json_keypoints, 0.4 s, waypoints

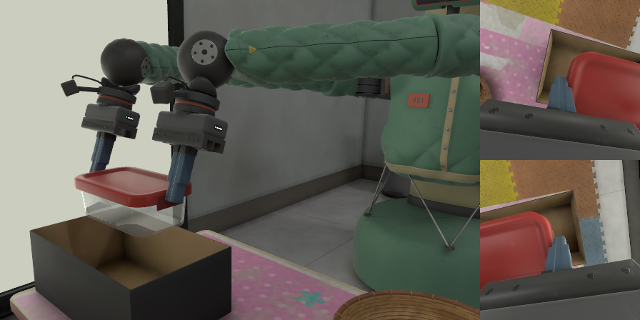R 1067 -289 511, 34 0 -94, 2 -100 1, 0. L 1063 -71 511, 33 2 -94, 2 -100 -1, 0. Camera 1444 403 688, -73 -66 -20, -67 74 1
{"right": {"points": [1026.3, -289.3, 623.7, 1066.8, -279.4, 510.8, 1067.2, -299.4, 510.9]}, "left": {"points": [1022.8, -73.3, 624.4, 1063.0, -81.2, 511.2, 1062.5, -61.2, 511.4]}}

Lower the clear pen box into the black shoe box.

{"right": {"points": [1037.1, -290.2, 616.1, 1078.4, -280.0, 503.4, 1078.6, -300.0, 503.5]}, "left": {"points": [1036.4, -77.3, 616.1, 1077.2, -87.4, 503.3, 1077.2, -67.4, 503.2]}}
